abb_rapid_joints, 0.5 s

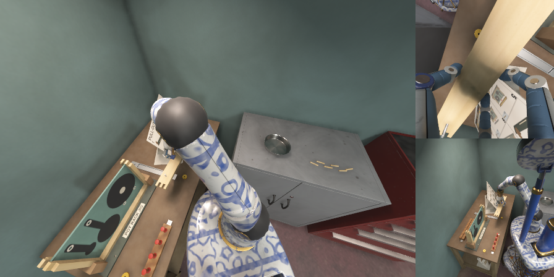R joints -48 31 -25 109 18 43 -45, 452 210 191, 2 0 -100, 53 85 1, 58, tips 0 -48 146, 26 18 145, -28 17 145. Torso joints 576. Base. Camera 14 134 834, 61 -14 -78, -22 -97 0
MoveAbsJ [-48.1,30.6,-24.7,108.7,17.7,43.2,-44.5], vmax, fine, tool0;
g_MoveTo 58.3;
Set_thumb [0.0,-47.7,146.4];
Set_index [25.7,17.7,145.2];
Set_middle [-27.7,17.1,145.1];
Set_torso [575.8];
Set_base [0.0,0.0,0.0];

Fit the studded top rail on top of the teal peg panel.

MoveAbsJ [-63.6,22.8,-24.9,110.6,12.2,48.5,-25.9], vmax, fine, tool0;
g_MoveTo 43.2;
Set_thumb [0.0,-27.4,142.5];
Set_index [23.6,2.5,142.0];
Set_middle [-28.2,5.0,143.1];
Set_base [0.2,-0.1,0.0];
